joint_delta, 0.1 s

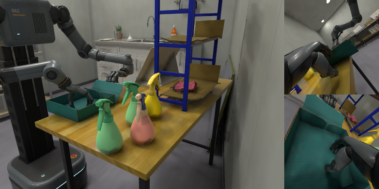R joints 10 22 -40 105 33 -62 -16, 472 -14 19, 0 0 -100, 50 87 0, 54, tips 17 11 124, 27 84 124, 6 79 124, -16 81 121. L joints -1 32 7 82 114 -89 -94, 437 255 54, 14 -70 -70, -14 69 -71, 52, tips 16 -12 124, 27 -81 124, 6 -82 124, -16 -82 121. Torso joints 680. Base. Camera 1250 -614 413, -53 78 -34, 83 55 -1

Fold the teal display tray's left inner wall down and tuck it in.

R497499497477506519486485t500510500i500495500m500500500r500500500 L487485482552481536528499t500499500i500500501m500500500r500500500 T499 B500500500
